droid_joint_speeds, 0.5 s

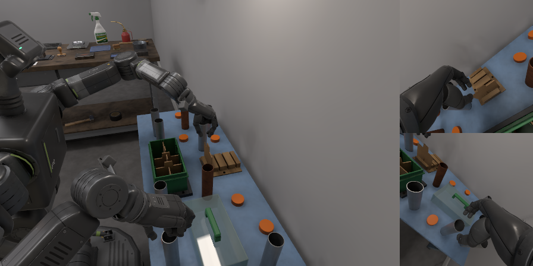R joints 103 89 -72 128 -94 75 -150, 407 -346 171, 0 0 -100, 98 17 0, 51, tips 15 13 124, 24 80 126, 6 80 125, -10 41 66, -22 39 59. L joints 113 21 -94 87 70 -74 67, 602 25 154, 0 -1 -100, -100 8 0, 15, tips 15 -32 124, 24 -61 125, 6 -62 125, -10 -40 66, -21 -39 59. Torso joints 191. Base. Camera 398 -667 659, 21 79 -57, 97 -26 0

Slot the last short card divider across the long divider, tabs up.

[0.00, 0.00, 0.00, 0.00, 0.00, 0.00, 0.00, 0.46, 0.000, 0.000, 0.000, 0.000, 0.000, 0.000, 0.000, 0.000, 0.000, 0.000, 0.000, 0.000, 0.000, 0.000, 0.000, -0.06, -0.04, -0.04, -0.03, -0.08, -0.02, 0.12, 0.84, 0.000, 0.000, 0.000, 0.000, 0.000, 0.000, 0.000, 0.000, 0.000, 0.000, 0.000, 0.000, 0.000, 0.000, 0.000, 0.000, 0.000, 0.000, 0.000]
